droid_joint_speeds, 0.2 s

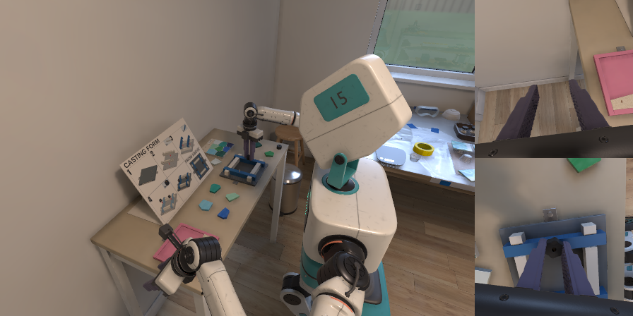R joints 86 72 -74 88 -92 101 130, 455 -470 52, 0 0 -100, -91 42 0, 24. L joints 110 76 -92 122 -102 71 41, 514 315 158, 64 -9 -77, -14 -99 0, 50. Torso joints 292. Base. Camera 178 659 844, 24 -79 -57, -96 -29 0

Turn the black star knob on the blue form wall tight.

[0.00, 0.00, 0.00, 0.00, 0.00, 0.00, 0.00, 0.65, 0.00, 0.00, 0.00, 0.00, 0.00, 0.00, 0.00, 0.61, 0.000, 0.000, 0.000, 0.00]
